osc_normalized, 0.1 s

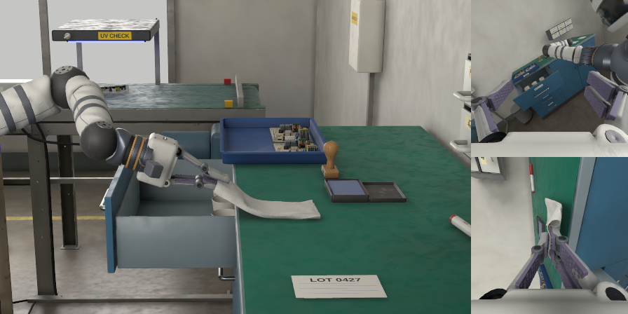R -56 -782 908, 4 -94 -34, -2 34 -94, 3. L 357 7 1090, -36 -93 -11, -83 37 -41, 120. Camera -1438 -782 1322, 97 -2 -26, -2 -100 0

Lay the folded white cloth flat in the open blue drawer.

[0.045, 0.024, 0.114, 0.034, 0.001, 0.052, 0.92, 0.000, 0.000, 0.000, 0.000, 0.000, 0.000, -1.00]
